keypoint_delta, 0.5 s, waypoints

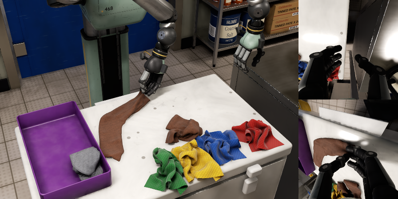R -18 880 1229, -36 88 -32, 64 48 60, 0, tips 0 -6 143, 23 3 144, 0 11 147, -23 3 145. L 392 778 1260, 1 100 1, 90 -1 43, 34, tips 0 26 145, 23 -25 147, 0 -25 147, -23 -25 147. Base. Camera 1780, 0 60 80, 100 0 0

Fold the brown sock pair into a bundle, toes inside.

R510514508500500500500500500t500506497i500500500m500491497r500500500 L499500499497501499505501503t500500500i500500500m500500500r500500500 B499500500
